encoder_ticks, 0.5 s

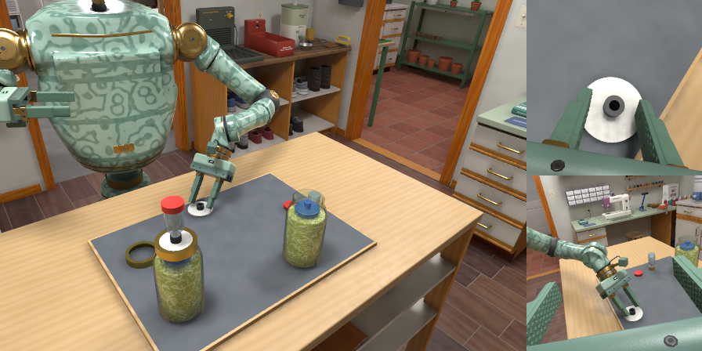R joints 30 32 0 126 -96 85 -63, 399 -121 1179, 11 99 -7, 99 -10 10, 110. L joints 30 51 -45 122 -147 65 -15, 447 147 890, 42 -52 -75, -77 -63 1, 44. Torso joints 337. Base. Camera 1274 -95 1482, -77 39 -51, 43 90 4
2388,2411,2043,3482,958,3011,1333,110,2390,2626,1539,3439,376,2784,1878,44,337,0,0,2048

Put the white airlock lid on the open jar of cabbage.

2387,2411,2043,3482,959,3011,1332,110,2393,2619,1536,3431,373,2784,1876,9,337,0,0,2048
